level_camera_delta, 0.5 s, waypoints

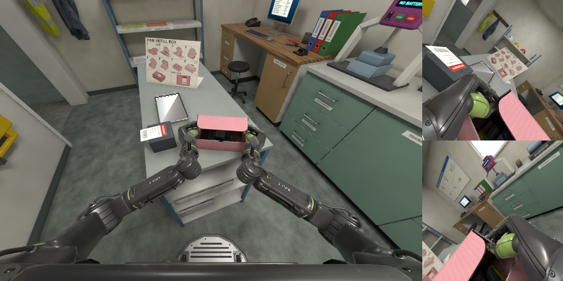R 155 424 443, -33 16 93, 94 0 33, 1, tips 14 39 124, 22 55 127, 4 55 126, -13 52 121, -23 49 109. L -59 417 458, 51 17 84, 85 0 -52, 1, tips 15 -39 124, 22 -55 126, 4 -55 125, -13 -52 121, -28 -51 109. Base. Head 0 49. Camera 1387, 0 75 66, 100 0 0

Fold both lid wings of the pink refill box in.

R496506500498498500499t503508498i499488496m500496498r501497499l489501501 L505503500499502501508t500505500i500495500m500496500r500495500l500495500 B500500500
